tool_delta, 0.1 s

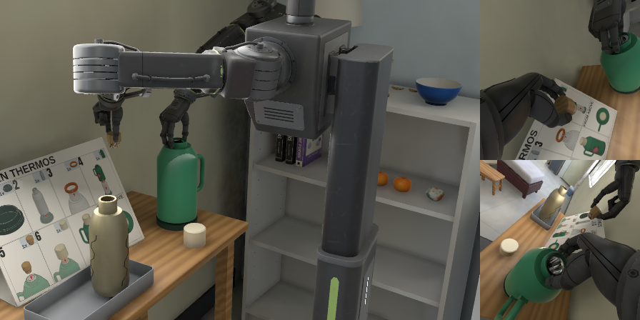R -153 578 1691, 3 100 0, -58 2 -81, 45, tips 13 9 104, 19 67 105, 4 66 105, -9 36 47, -18 35 43. L -298 515 1536, 0 100 0, 37 -1 -93, 29, tips 12 -17 104, 20 -59 105, 5 -59 105, -8 -36 47, -18 -35 43. Base. Camera 828, 1 35 94, 100 -4 0

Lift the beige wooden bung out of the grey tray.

R502500502498500548485t504541486i498478495m500480494r500499500l500500500 L500497500501500500485t501485496i499507498m500507498r500500500l500500500 B500500500
